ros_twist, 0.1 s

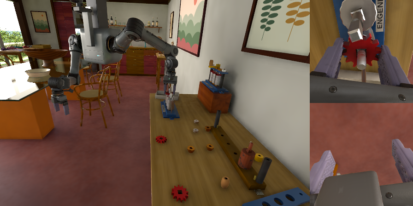R 461 42 783, 0 0 -100, 0 -100 0, 94. L 24 665 916, 0 1 -100, 26 -97 0, 55. Base. Camera 1047 1069 1303, -82 -42 -40, -47 88 4

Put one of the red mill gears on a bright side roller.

right_twist: {linear: {x: 0.000, y: 0.000, z: 0.000}, angular: {x: 0.00, y: 0.00, z: 0.00}}
right_gripper: {position: 0.094}
left_twist: {linear: {x: 0.000, y: 0.000, z: 0.000}, angular: {x: 0.00, y: 0.00, z: 0.00}}
left_gripper: {position: 0.070}
cmd_vel: {linear: {x: 0.000, y: 0.000}, angular: {z: 0.00}}
